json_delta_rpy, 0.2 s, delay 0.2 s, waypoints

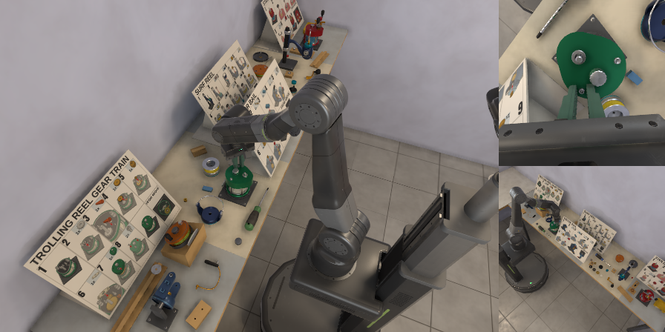R 473 -160 915, 0 0 -100, 63 78 0, 14. Base. Camera 151 523 1822, 24 -59 -77, -92 -38 0

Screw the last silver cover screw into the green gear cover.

{"arm": {"position": {"x": 0.6, "y": -0.7, "z": 0.7}, "rotation": {"roll": 0.0, "pitch": 0.1, "yaw": 0.0}, "grip": 0.00}, "base": {"forward": 0.1, "left": 0.1, "turn_left": 0.0}}
